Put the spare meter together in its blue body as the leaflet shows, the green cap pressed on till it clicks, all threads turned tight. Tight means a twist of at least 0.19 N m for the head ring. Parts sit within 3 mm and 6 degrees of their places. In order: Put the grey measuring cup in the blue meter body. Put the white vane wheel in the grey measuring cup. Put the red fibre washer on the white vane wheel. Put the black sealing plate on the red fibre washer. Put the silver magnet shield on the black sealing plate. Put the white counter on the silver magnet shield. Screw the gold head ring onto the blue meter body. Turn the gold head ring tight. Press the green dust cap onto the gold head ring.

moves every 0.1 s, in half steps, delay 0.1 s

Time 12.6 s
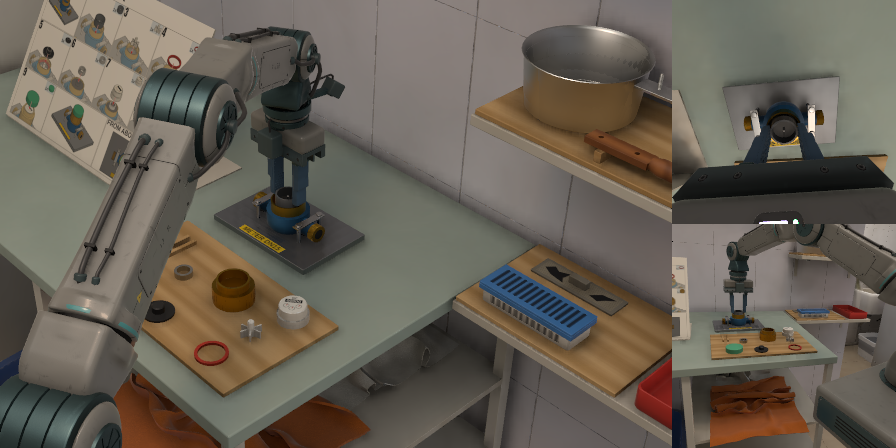C535 R486732601500600500571500430037e463653519

R500506500
R500508500
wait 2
R500500500
hold
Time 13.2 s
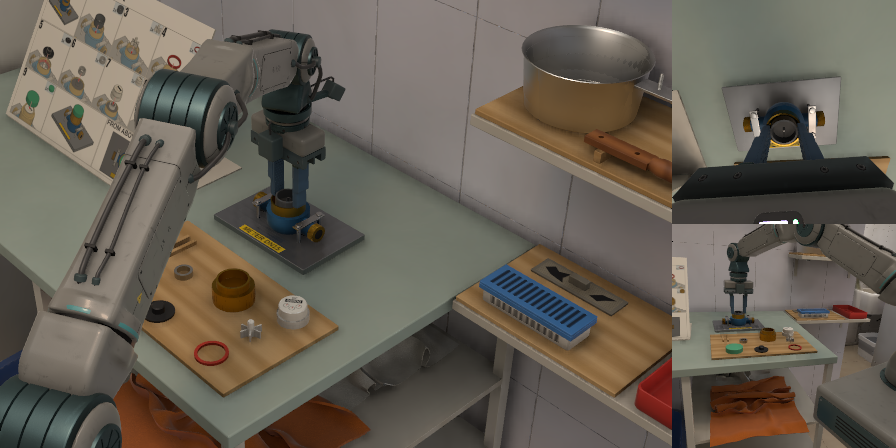C535 R486732601500600501571501430037e463654519

hold
hold
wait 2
R500500500500500500510
hold
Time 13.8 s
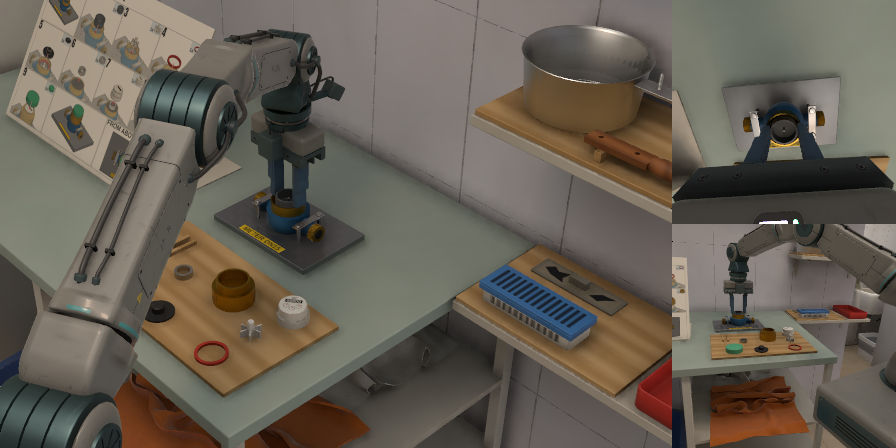C535 R486732601500600500571500430037e463654519

hold
hold
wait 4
R499490498
R498480491
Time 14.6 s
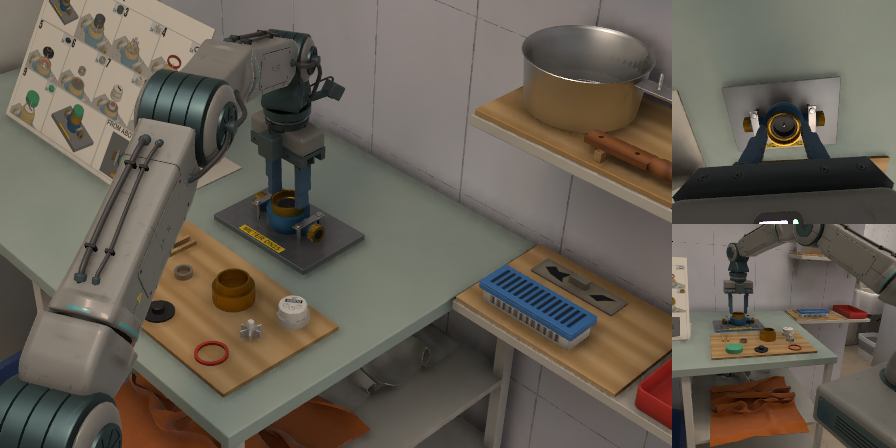C535 R486732601500600500571500430047e463653519

R495472472
R493474447
R488478418500498500500
R485486399
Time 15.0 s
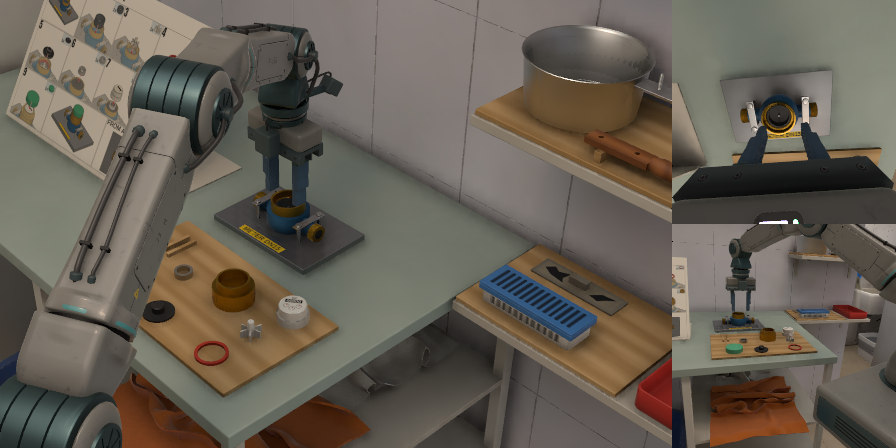C535 R485728594500600500571500430047e461641511

R481494388500496502500
R480498383498496501500
R479498381498496501500
R479498379498496500500
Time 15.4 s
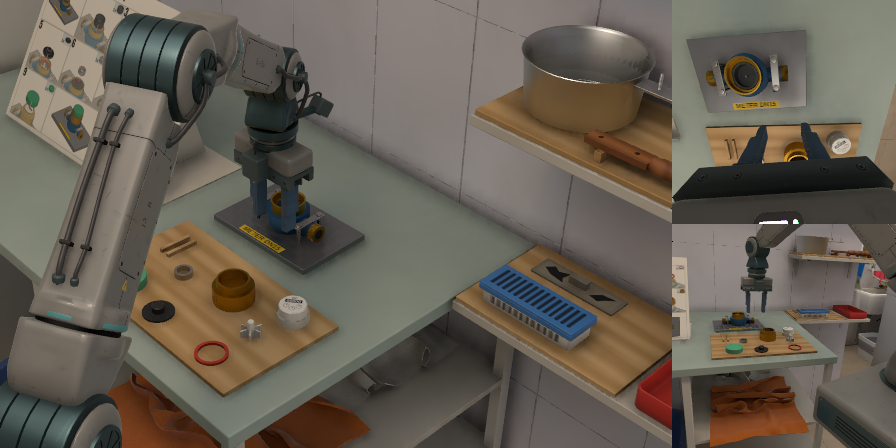C535 R481727572500600500573500432047e458624496

R479500379500496500500
R479506381500496500500
R480516394
R484524409498498501500
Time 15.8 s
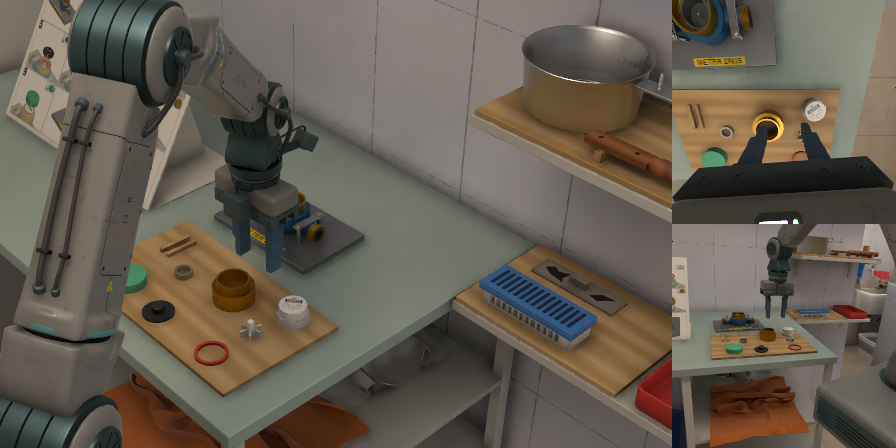C535 R477727548500600501575500434047e455613481

R490528442498498501500
R496526468
R499520487498498500500
R499512496
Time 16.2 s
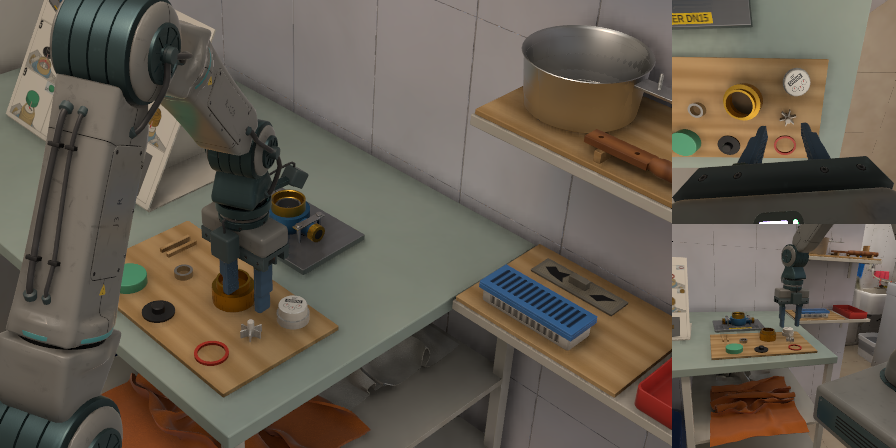C535 R475733537500600500576500435047e454612479

hold
hold
hold
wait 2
R504506499500500500477
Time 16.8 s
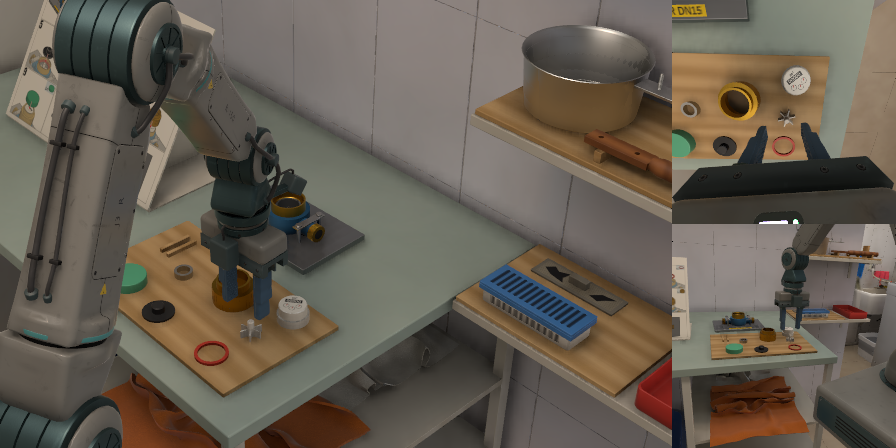C535 R475734537500600500576500435047e454612479

R507514498
R507524498
R505528497
R502526499
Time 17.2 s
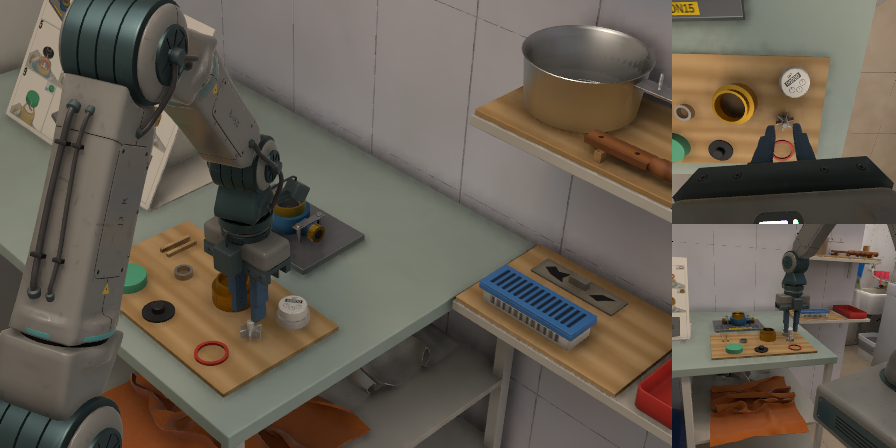C535 R476738537500600499576500435024e456614482

R502520499
R500512500
R500506500
hold
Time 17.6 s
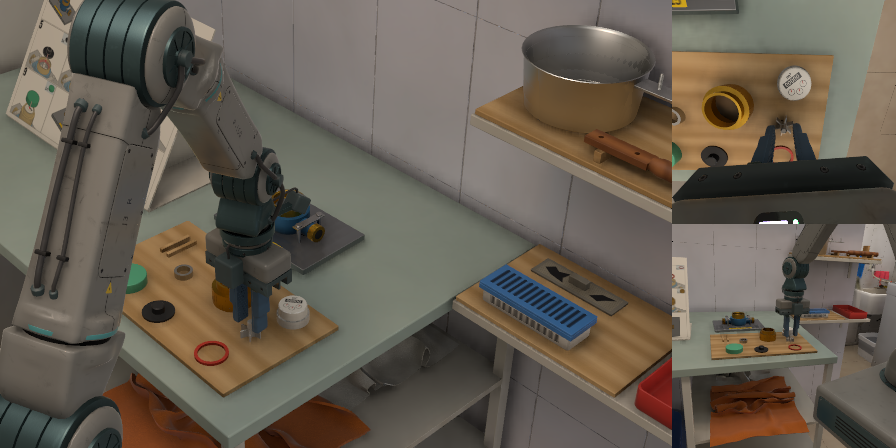C535 R476741537500600499576500435024e457615484

hold
R500500500502500500482
hold
R500500500500500500500
hold
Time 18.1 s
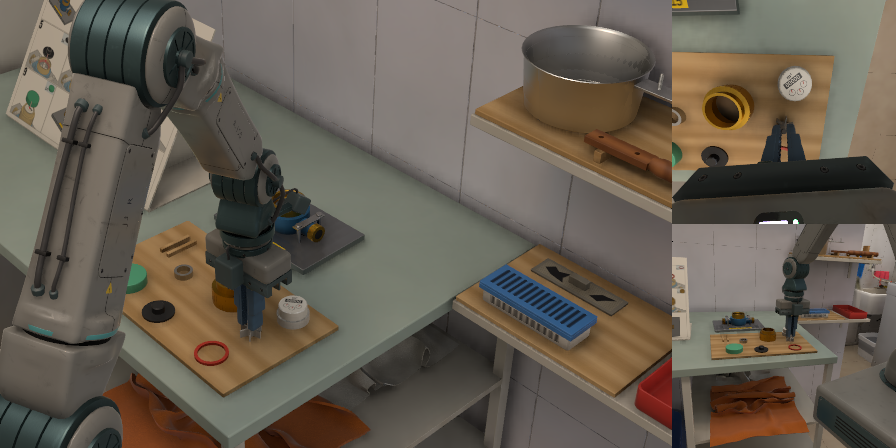C535 R476741537500600500576500435008e457615483

hold
hold
R500490500
R500476500
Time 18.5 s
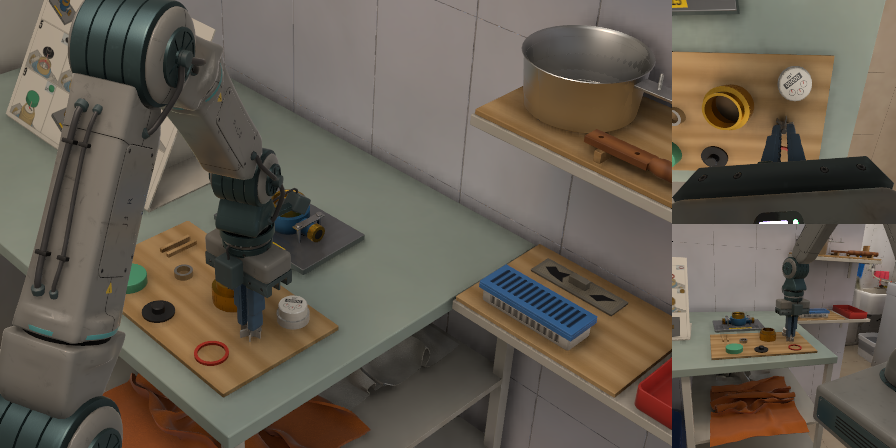C535 R476740537500600500576500435008e457615483

R501456502500502500500
R502440507500504500500
R505430530500506500500
R508430556500508500500
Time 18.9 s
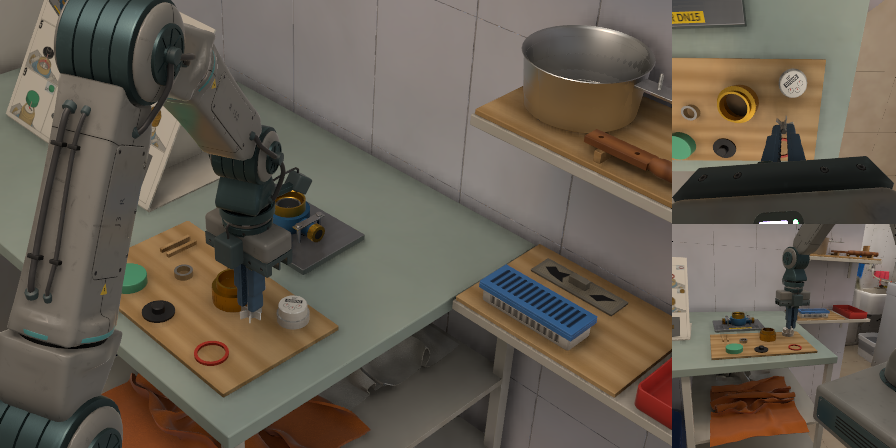C535 R477729539500600500575500433008e454612478

R513450584500508500500
R515474601500510500500
R517492612500510500500
R518498616500510500500
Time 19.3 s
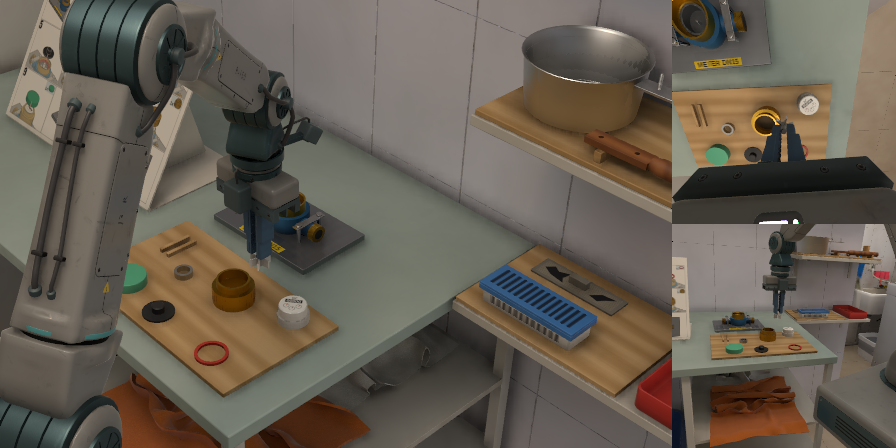C535 R479722558500600500570500429008e456617487

R518500614500510500500
R518502614500510500500
R516504614502510499500
R516506614502510499500
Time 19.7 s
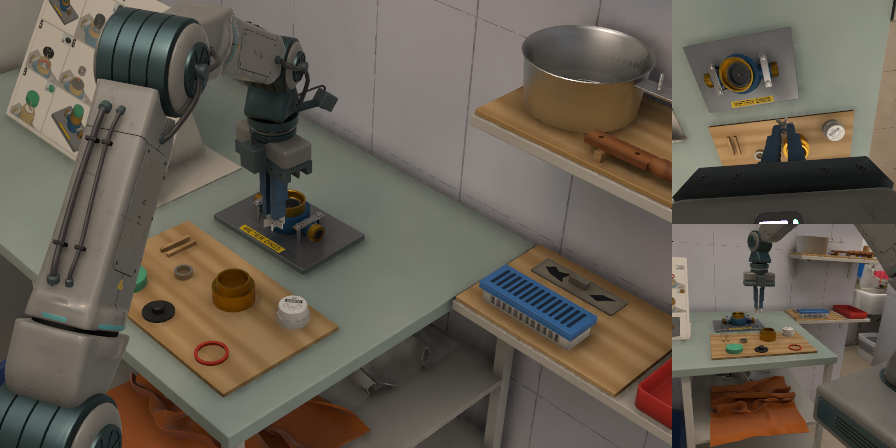C535 R483722580500600499565500424008e459631503

R515508603502508499500
R514510590500508500500
R510512565502508500500
R506514541502506500500
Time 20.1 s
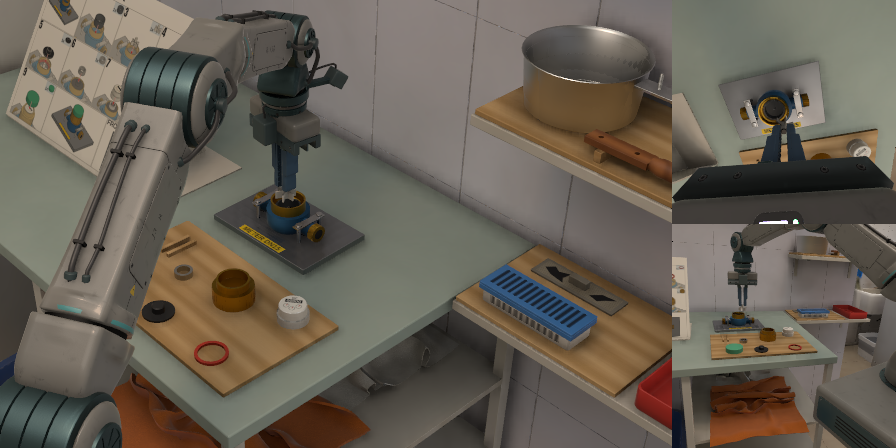C535 R486724598500600499560500420008e461648516

R503510519
R500506506
hold
hold
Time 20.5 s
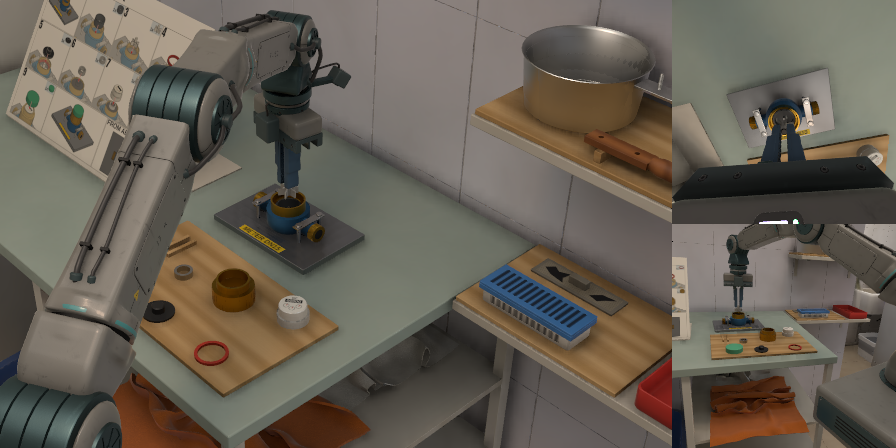C535 R486726601500600500559500420008e462652518

R500500500
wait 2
R500502500
R502504500
R502508500
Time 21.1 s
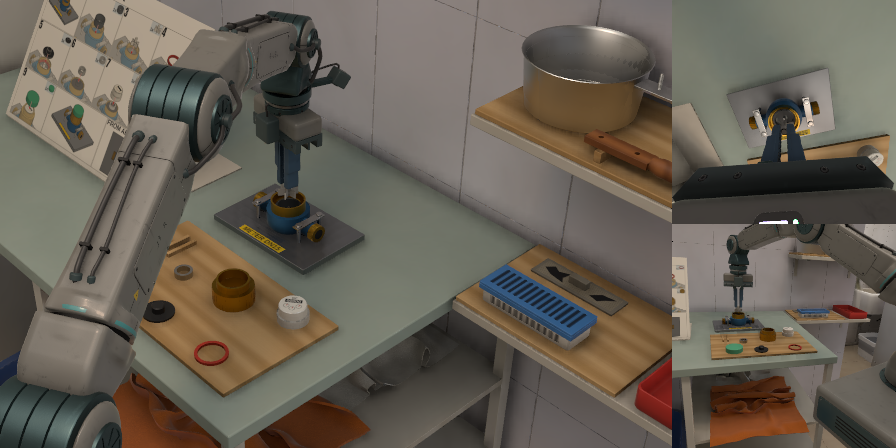C535 R486726601500600500559500420008e462652518

R500510500
R500512500
R500512500
R500512500
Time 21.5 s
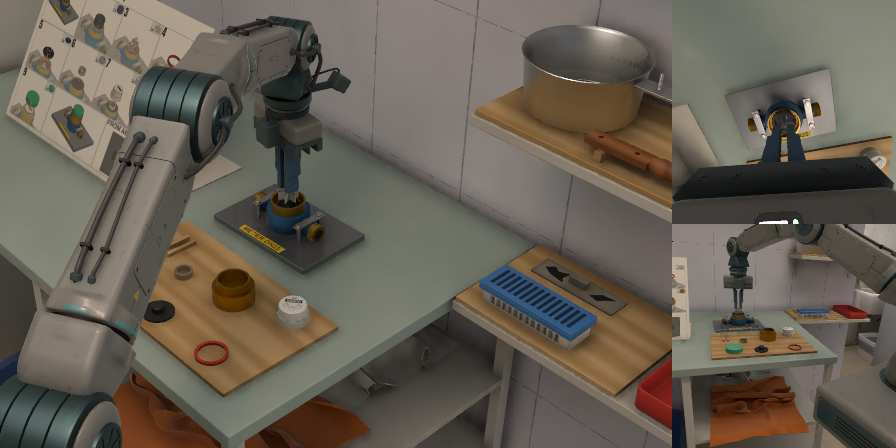C535 R486728601500600500559500420008e462653518

R500512498
R500512500
R500512500
R500512500
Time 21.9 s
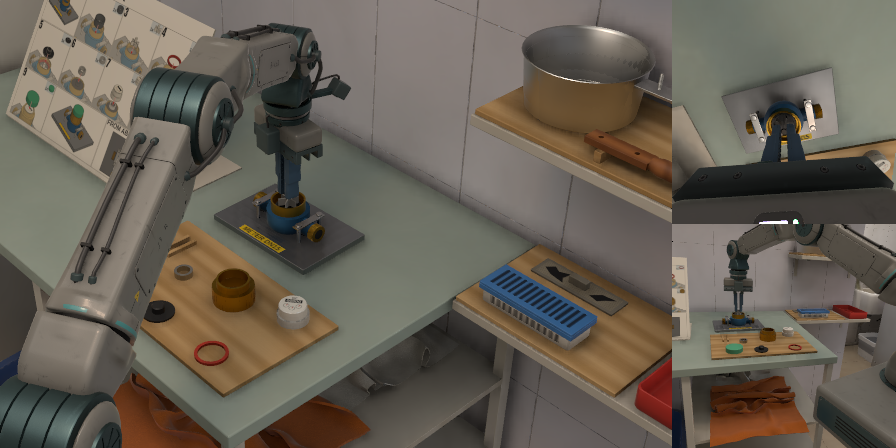C535 R486731601499600500559500420008e462653519

R500512500
R500512500
R500510500
R500508498
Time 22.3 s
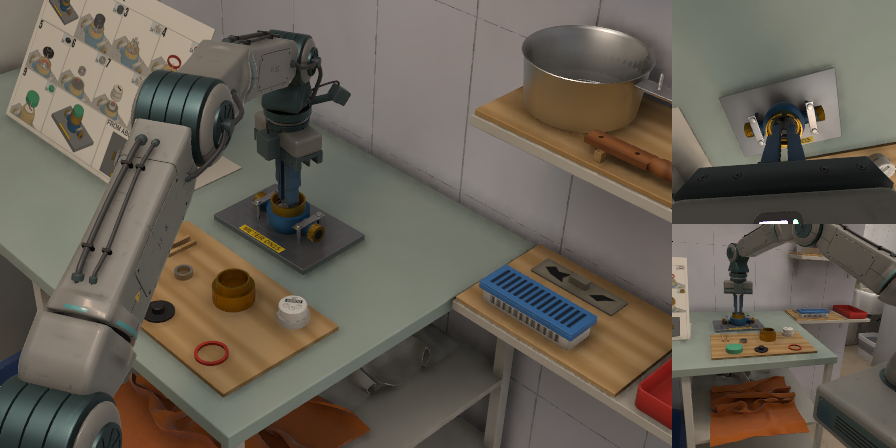C535 R486733601500600500559500420008e462654519

R500508498
R500508500
hold
R500504500
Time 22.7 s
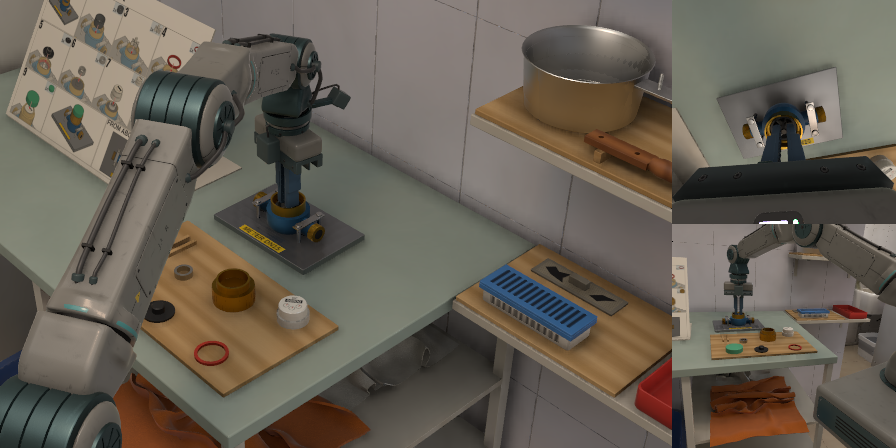C535 R486734601500600500559500420008e462654519

hold
hold
R500504500500500500508
hold
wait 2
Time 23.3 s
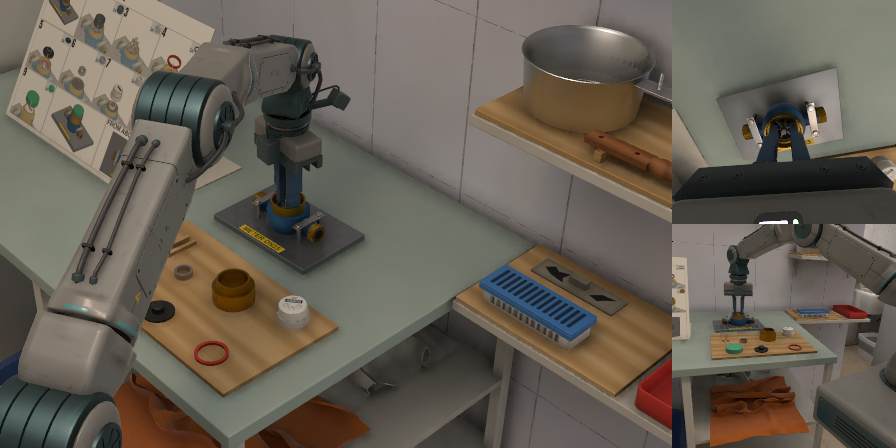C535 R486735601500600500559500420016e462654519

R500494500
R500484500
R498472491
R492466473500498500500
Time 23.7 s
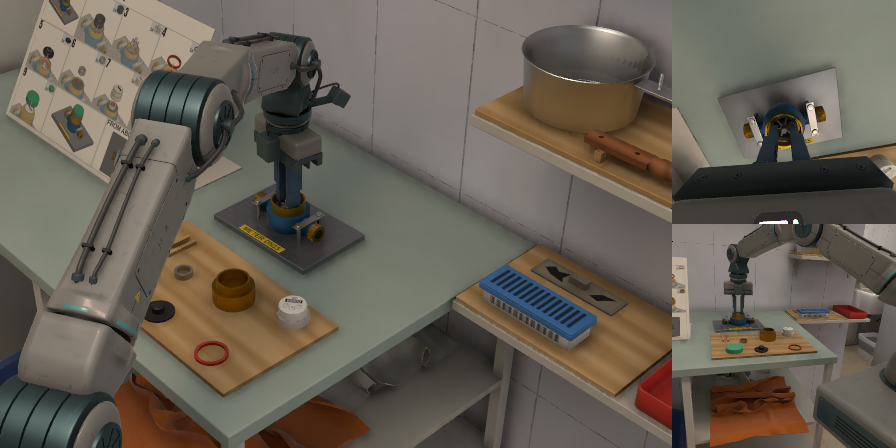C535 R486732600500600500559500420016e462653519

R486466451
R480476427500496500500
R474486409498496500500
R470494399498494500500
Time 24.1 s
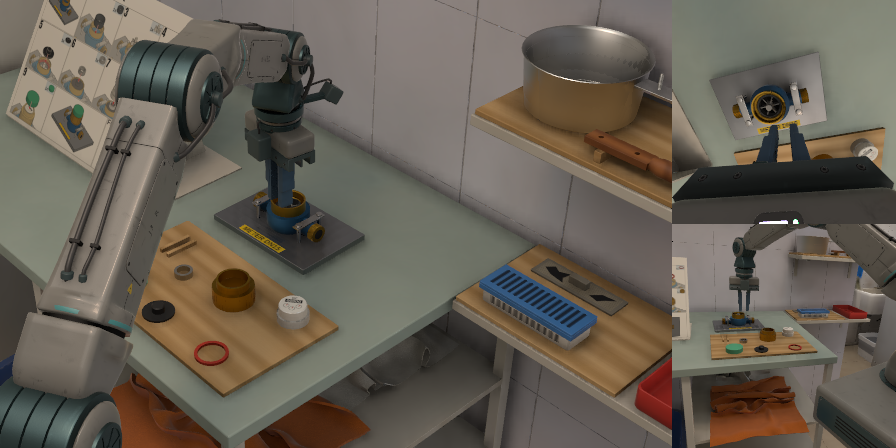C535 R482727587500600500561500421016e459637509

R469496397500494500500
R471498396500494500500
R471498396500494502500
R469500395498494501500
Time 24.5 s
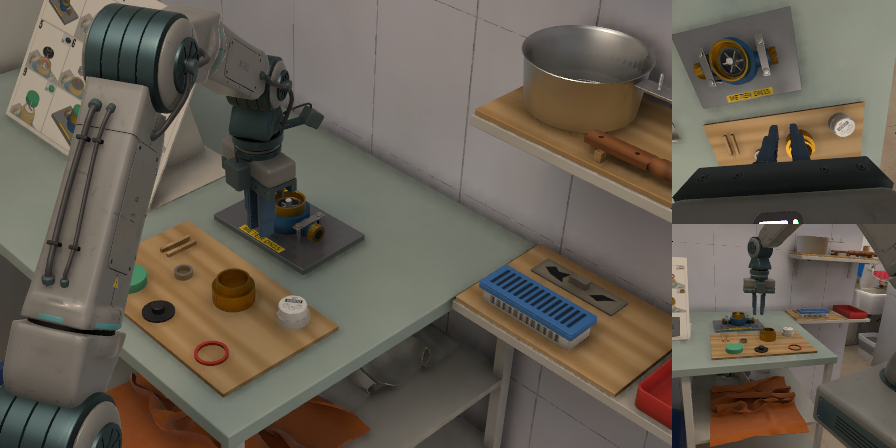C535 R476727567500600501565501424016e455622495

R469500395498494500500
R469498395498494500500
R469500397500494500500
R469504397500494502500
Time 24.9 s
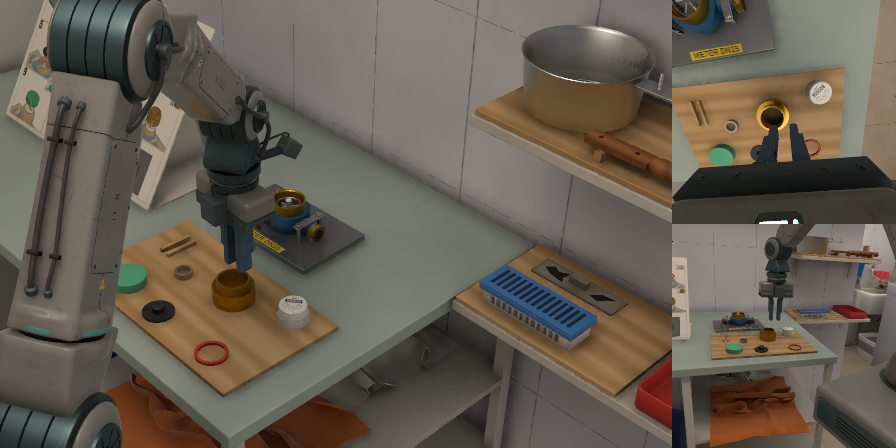C535 R470727546500600501568500426016e451613481

R472510402498494501500
R475518413498494500500
R482524435
R488526460500496500500
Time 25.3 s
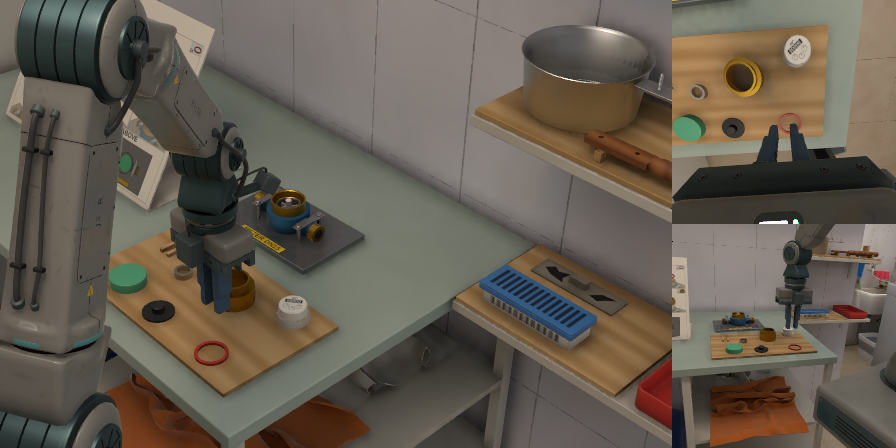C535 R465730529500600500570500429016e448608471

R496522483
R500514494
R500506500
hold
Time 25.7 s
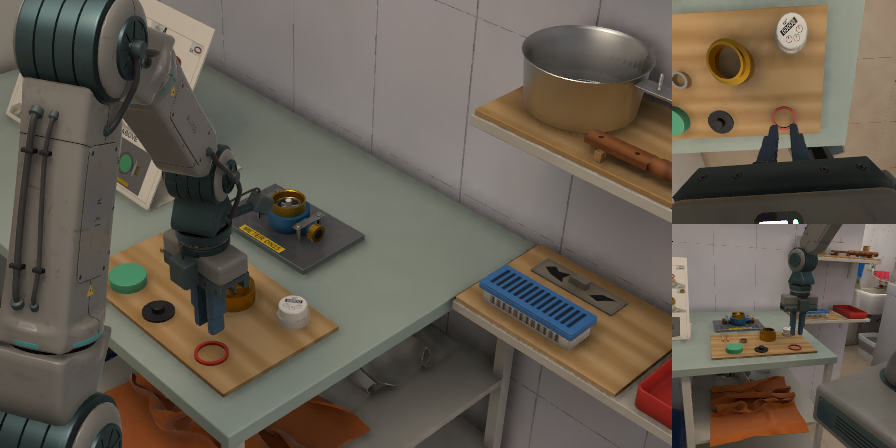C535 R464734527500600500571500430016e448608472

hold
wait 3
R500510500500498500540
R499522498500498500540
R499538498500500502540
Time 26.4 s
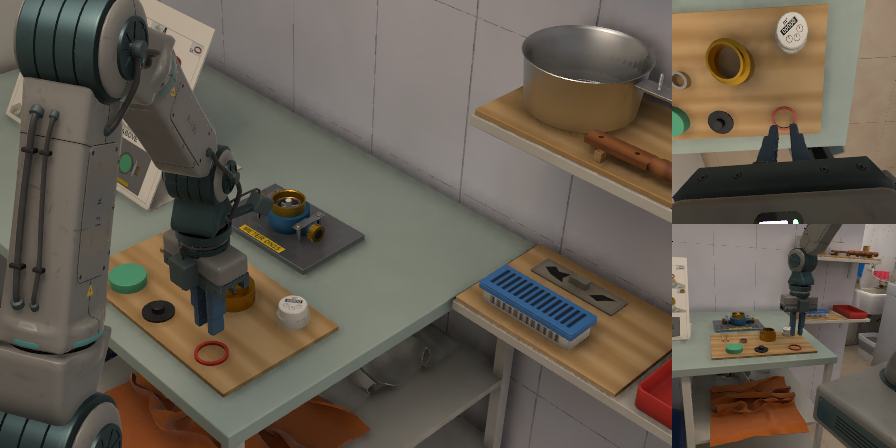C535 R464735527500600500572500430033e449609474

R500544500500500500512
R500542500
R500530500500500500500
R500518498
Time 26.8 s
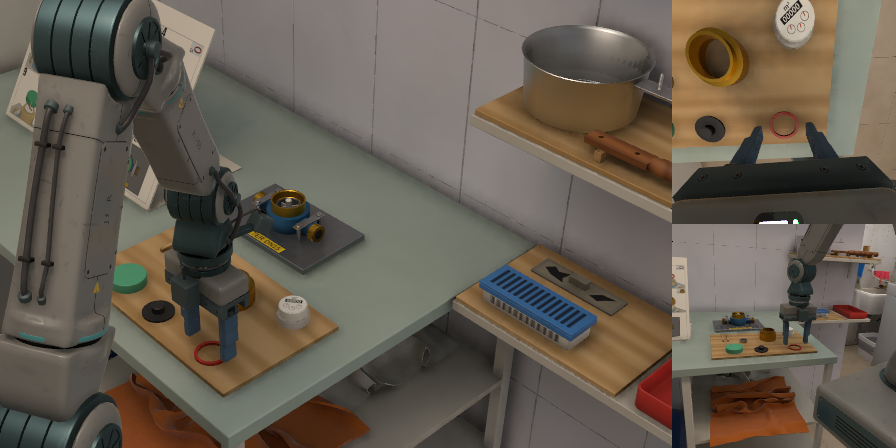C535 R464743526500600500572500430061e451612480

R502510500
hold
hold
hold
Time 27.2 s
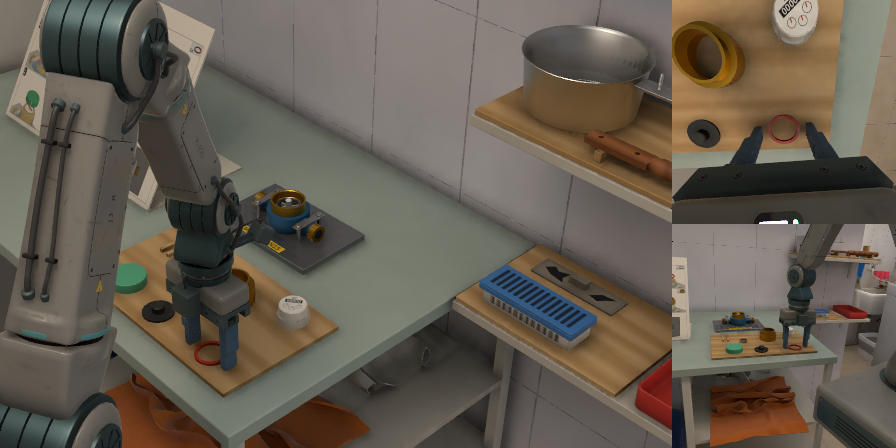C535 R464745526500600500572500430061e451613481

R500500500500500500479
hold
hold
hold
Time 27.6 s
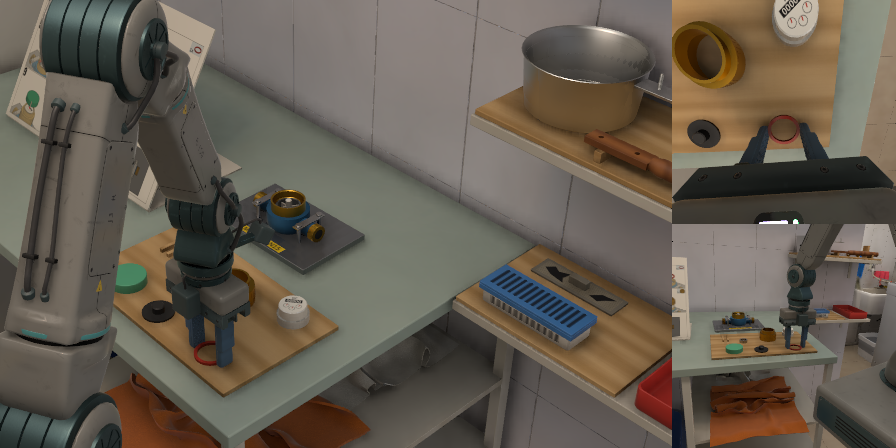C535 R464745527500600500572500430044e451613481

hold
R500500500500500500495
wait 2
R500488500
R500474500
R500454502
R502440507
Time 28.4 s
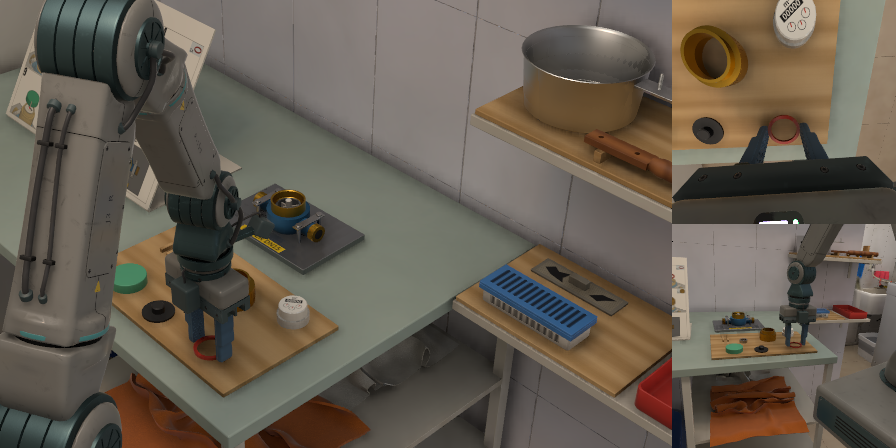C535 R464740527500600500572500430044e450611477

R509432531
R519434556
R526452585
R530474601
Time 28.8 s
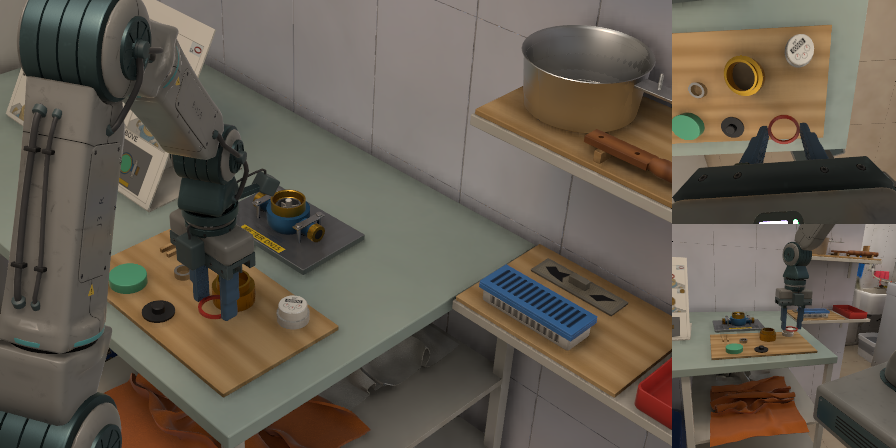C535 R467728536500600500572500430044e449609475

R533492612
R535500614
R533502612
R533502612
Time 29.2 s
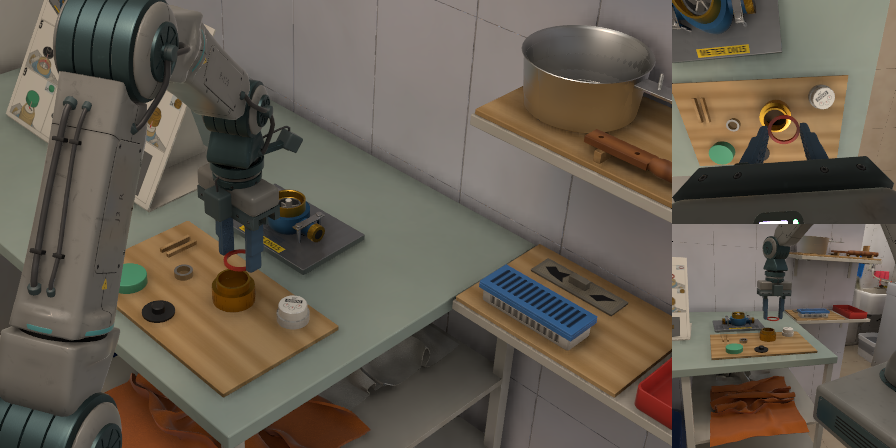C535 R474726559499600499572500430044e454618490

R533500612
R533500612
R533502612
R531504611
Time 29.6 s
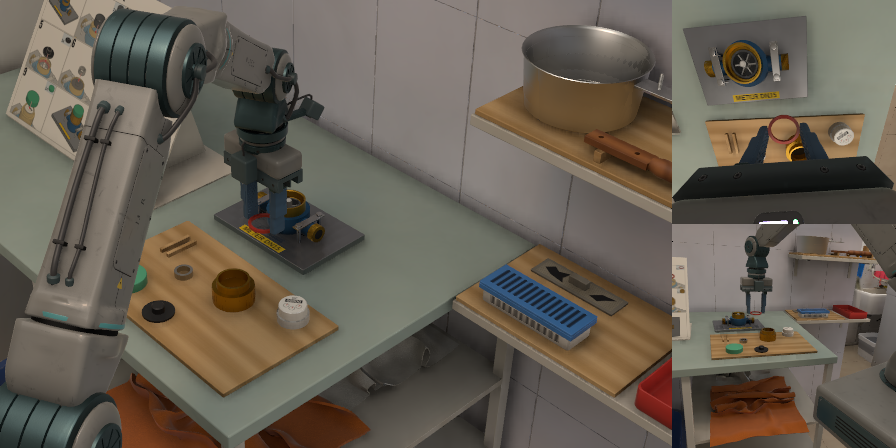C535 R480726581499600499572500430044e458632504

R529508603
R527512589
R518514565
R510514540500500498500
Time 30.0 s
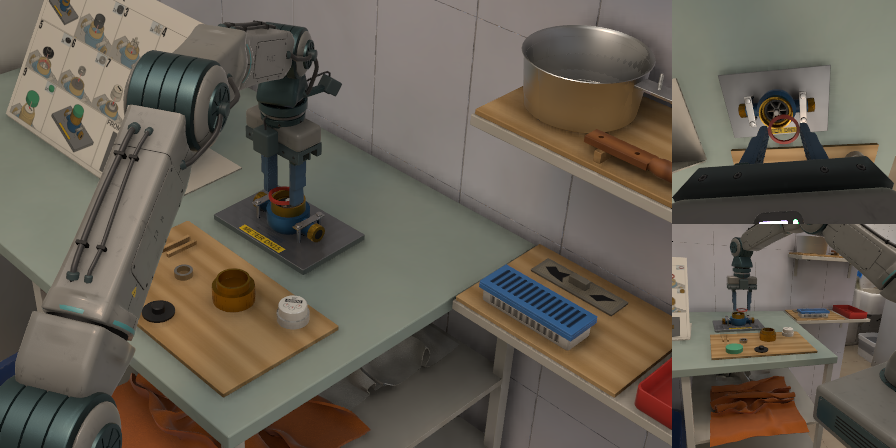C535 R486729599499600499572500430044e462650517

R504510517
R502506507
hold
hold
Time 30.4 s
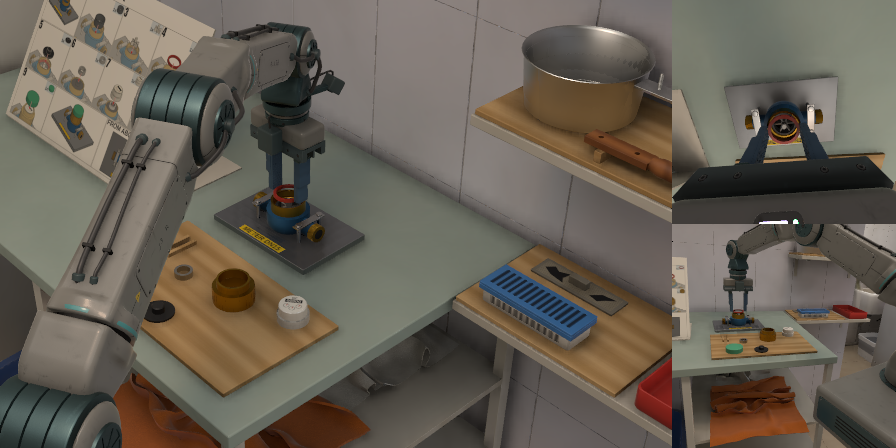C535 R486730601500600500572500430044e462654519

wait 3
R500502500
R500504500
R500506500
R500508500
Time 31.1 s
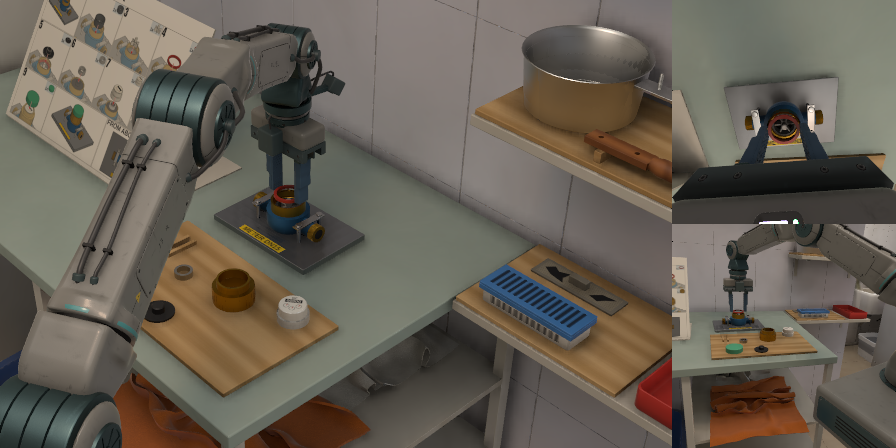C535 R486731601500600500572500430044e462654519

R500508498
R500508498
R500506500
R500506500
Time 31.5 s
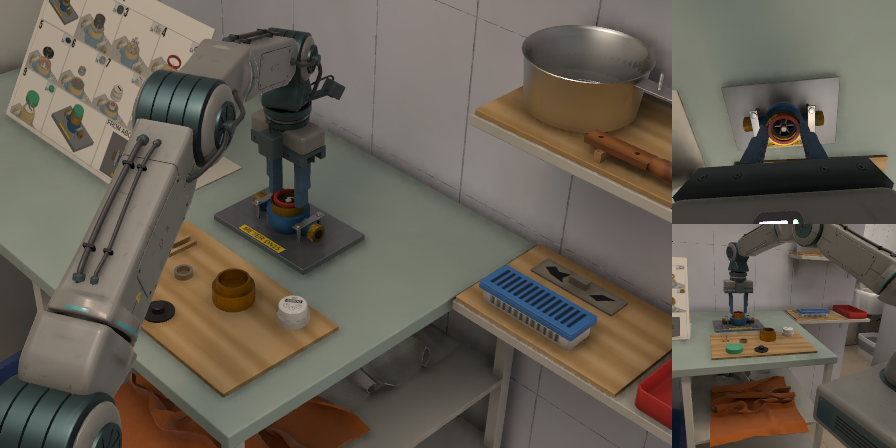C535 R486732601500600500572500430044e462654519

hold
R500504500
hold
R500504500500500500500
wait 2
R500504500500500500511
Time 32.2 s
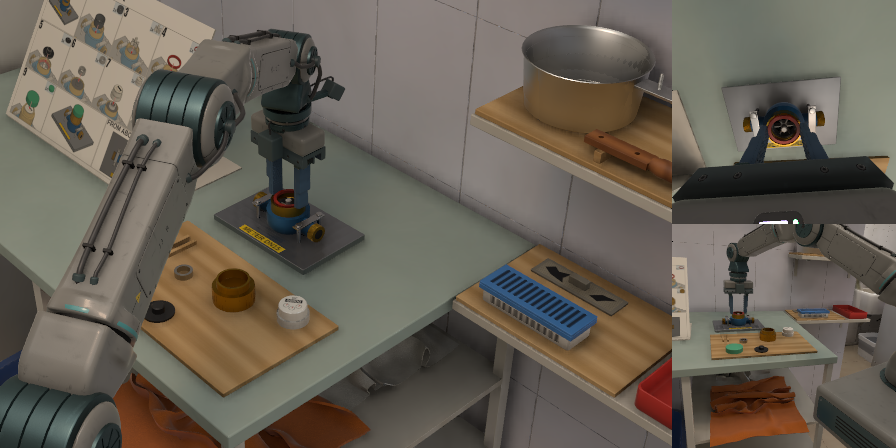C535 R486732601500600500571500430044e462654519

hold
hold
hold
hold
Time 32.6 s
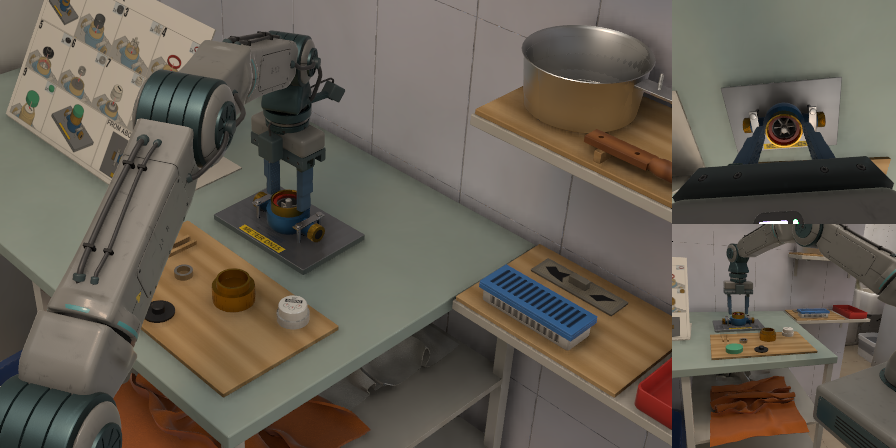C535 R486733601500600500572500430055e462654519

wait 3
R500488500
R497480495
R485472480
R471474461
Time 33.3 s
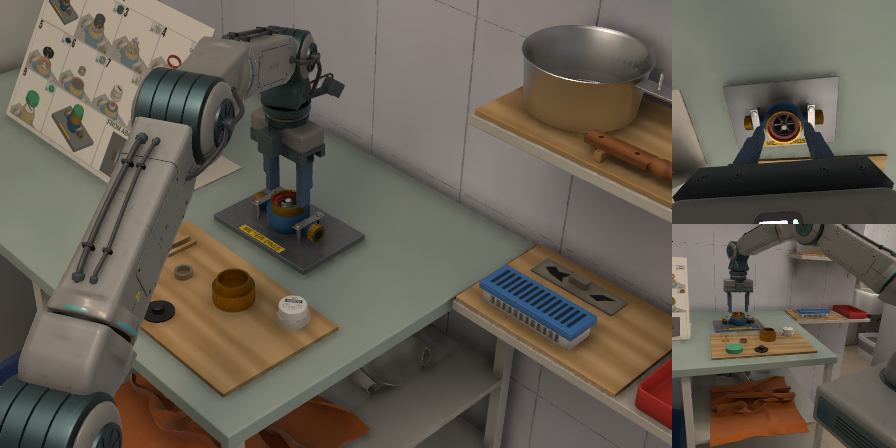C535 R485730600500600500572500430055e462651517

R455478443
R446486430
R438494420
R435496415e474426442
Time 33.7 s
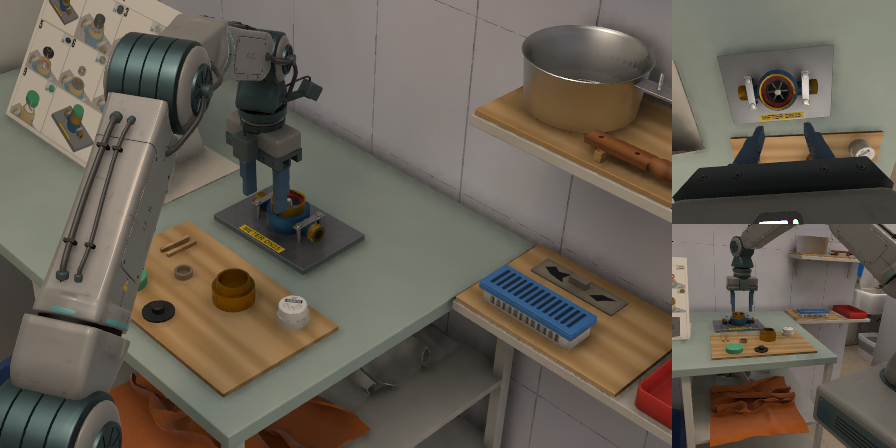C535 R475727587500600500572500430055e456635508

R433498415
R434498413
R431498414
R431500414
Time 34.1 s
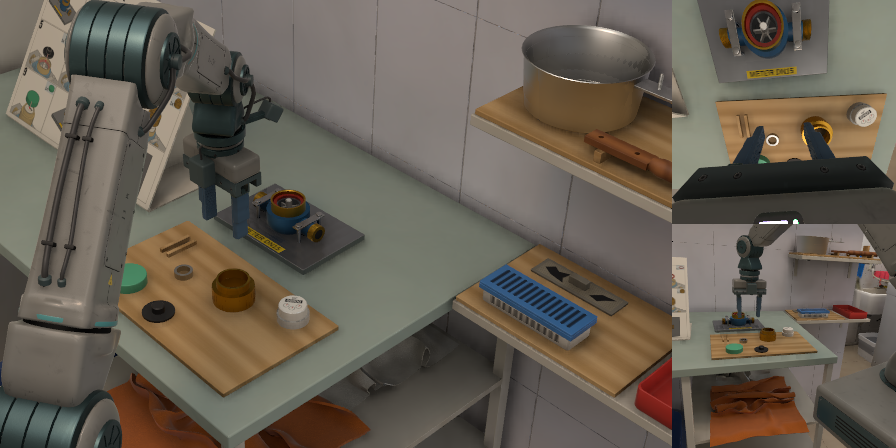C535 R461727570500600501572500430055e449622496

R433502415
R435508415
R441514423
R450522436
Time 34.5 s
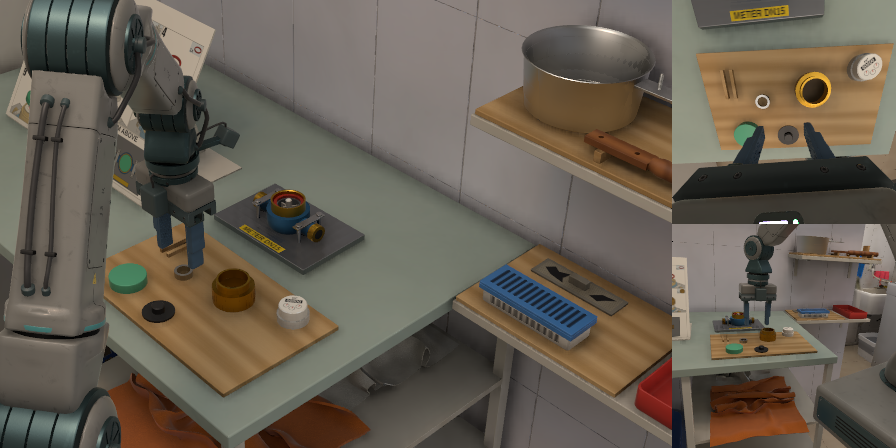C535 R448728553500600501572500430055e443614485

R467526459
R483526477
R494518492
R499510498
